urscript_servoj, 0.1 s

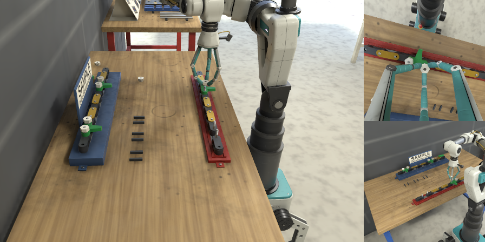R joints 103 21 -83 125 -79 93 -148, 296 27 90, 0 2 -100, 28 96 2, 18, tips 0 -14 199, 13 8 199, -15 8 199. Torso joints 273. Base. Camera 486 1226 666, -7 -84 -53, -100 7 3
servoj([1.8056, 0.3607, -1.4497, 2.1855, -1.3835, 1.6220, -2.5864])
rq_move(228)
set_thumb([0.000, -0.014, 0.199])
set_index([0.013, 0.008, 0.199])
set_middle([-0.015, 0.008, 0.199])
set_torso([0.273])
set_base([0.000, 0.000, 0.0000])

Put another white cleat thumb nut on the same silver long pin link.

servoj([1.8011, 0.3627, -1.4539, 2.1877, -1.3893, 1.6198, -2.5865])
rq_move(250)
set_thumb([0.000, 0.002, 0.194])
set_index([-0.010, -0.005, 0.189])
set_middle([0.008, -0.005, 0.189])
set_base([0.000, 0.000, -0.0001])
